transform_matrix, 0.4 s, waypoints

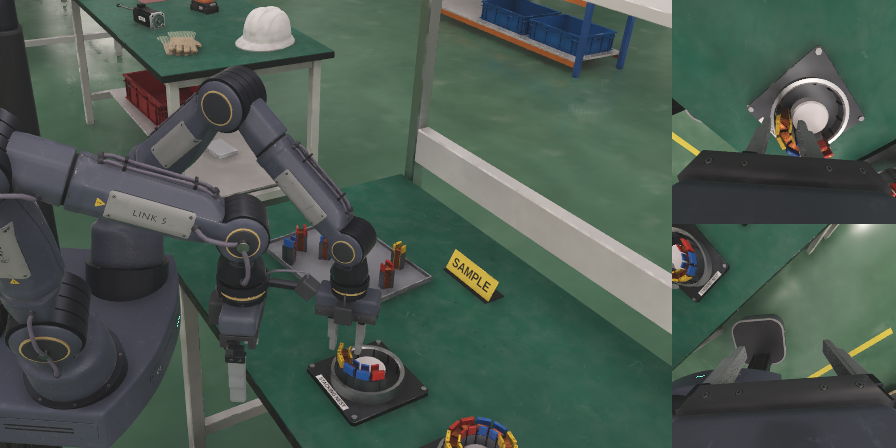R 361 -262 266, 0 0 -100, 0 -100 0, 110. L 501 17 80, 0 0 -100, 98 -19 0, 37. Base. Camera 501 -1064 980, -2 86 -51, 100 5 4
right matrix: 1.000 0.000 -0.002 0.361 0.000 -1.000 0.001 -0.262 -0.002 -0.001 -1.000 0.266; gripper: 0.110
left matrix: 0.193 0.981 0.001 0.501 0.981 -0.193 -0.004 0.017 -0.004 0.001 -1.000 0.080; gripper: 0.037
base: 0.000 0.000 0.000

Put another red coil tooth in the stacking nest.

right matrix: 1.000 0.000 -0.003 0.361 0.000 -1.000 0.000 -0.262 -0.003 0.000 -1.000 0.266
left matrix: 0.159 0.987 0.002 0.489 0.987 -0.159 -0.004 0.060 -0.003 0.003 -1.000 0.114
